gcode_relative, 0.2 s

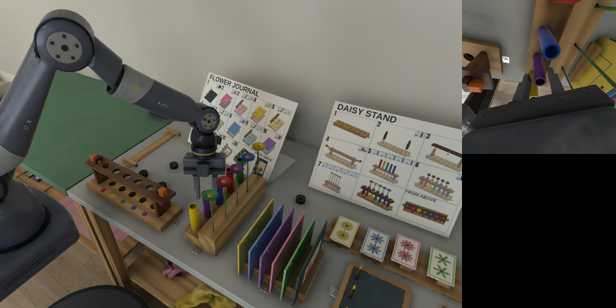R 419 -335 122, -22 -13 -97, 51 -86 0, 36. Base. Camera -54 -744 727, 66 45 -60, 55 -84 -2

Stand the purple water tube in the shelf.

G91 G1 X-0.3 Y0.2 Z0.2 A0.0 B0.0 C0.0 S20.0
